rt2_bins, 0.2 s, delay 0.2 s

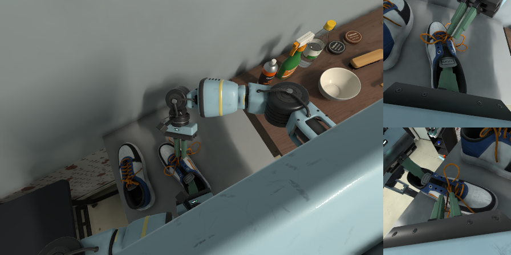R 479 -24 95, -56 49 -67, 77 61 -20, 13. L 371 6 91, 66 -20 -72, -27 -96 2, 0. Base. Camera 307 -37 744, 33 -11 -94, -59 -80 -11

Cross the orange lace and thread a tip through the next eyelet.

0 124 131 133 124 133 101 225 128 128 128 128 128 128 254 128 128 128
